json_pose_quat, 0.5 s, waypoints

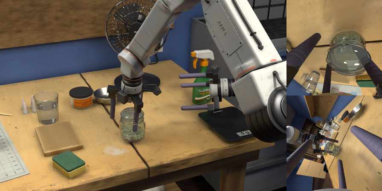R 637 167 138, 48 87 -10, 86 -49 -17, 116. L 639 377 65, 21 1 -98, -98 -2 -21, 98. Camera -535 812 746, 83 -35 -43, -39 -92 0
{"right": {"position": [0.637, 0.167, 0.138], "rotation": [0.390, -0.669, -0.322, -0.545], "gripper": 0.116}, "left": {"position": [0.639, 0.377, 0.065], "rotation": [0.079, -0.710, 0.696, -0.074], "gripper": 0.098}}

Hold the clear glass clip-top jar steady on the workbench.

{"left": {"position": [0.617, 0.345, 0.068], "rotation": [0.062, -0.572, 0.813, -0.087], "gripper": 0.059}}
